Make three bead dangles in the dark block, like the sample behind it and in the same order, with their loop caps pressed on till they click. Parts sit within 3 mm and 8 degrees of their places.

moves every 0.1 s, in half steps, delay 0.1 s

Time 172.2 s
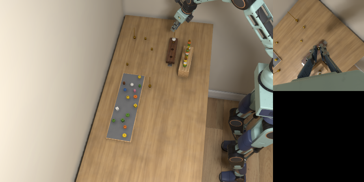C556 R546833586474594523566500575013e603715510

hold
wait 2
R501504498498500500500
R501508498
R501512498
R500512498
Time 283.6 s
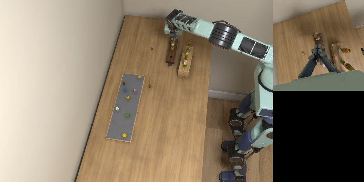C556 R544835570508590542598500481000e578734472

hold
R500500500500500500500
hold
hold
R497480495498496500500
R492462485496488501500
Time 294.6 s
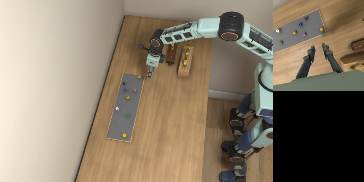C556 R507840506488599504527500596031e584725474

R439522412500482508500
R441522411500482508500
R439522410500480508500
R439522410500480508500
R439522410500482508500
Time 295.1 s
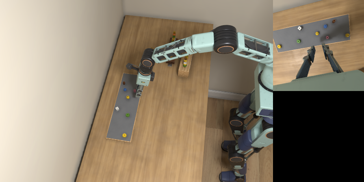C556 R490846482481598502510500599031e578734465

R446518421500484508500
R454516429500486508500
R467512450499490506500
R478508468499492504500
R488504486
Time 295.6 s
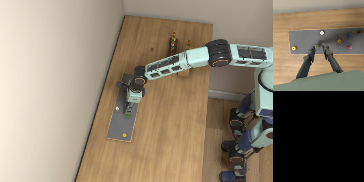C556 R477851462475597500496499600031e574745459

R497500497
hold
hold
R500514500
R500528500
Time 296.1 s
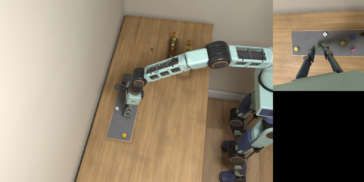C556 R476852460474597499494500600031e573747459

R500536500
R500536500
R500530500
R500522500
hold
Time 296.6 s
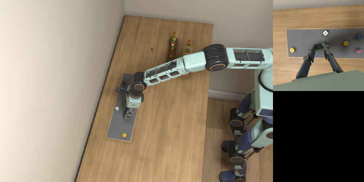C556 R476860460475597499494500600031e571751459

R500502500
hold
hold
R500500500500500500488
hold
hold
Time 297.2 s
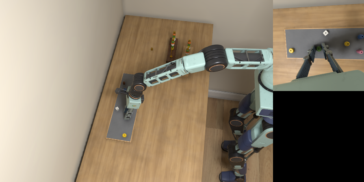C556 R476861460474597499494500600024e571752459

hold
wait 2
R503478505
R510456514500502500500
R523448536500506500500
R539458558500510498500e524442513
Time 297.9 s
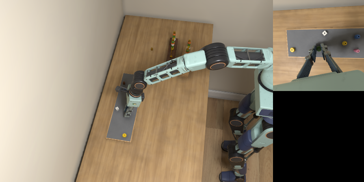C556 R476857462474597499495500600020e572748459

R548466579500512500500
R554474588500514500500
R559480591500514498500
R559482589500514498500
R557482591502514500500
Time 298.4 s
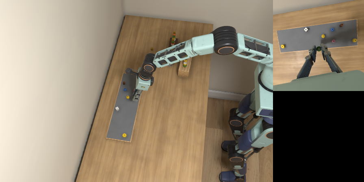C556 R490848482474597501506500600020e580732466

R557480589502514500500
R559480589500514498500
R559480591500514498500
R557482591501514498500
R557482589501514498500
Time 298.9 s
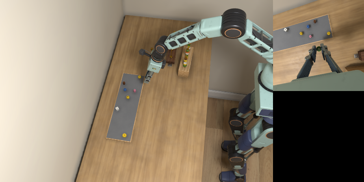C556 R506843506474597504519501598020e588720477

R557480591500514500500
R559480591500514500500e526478533
R559480589500514498500e523482527
R559480591501514498500
R558480593502514500500
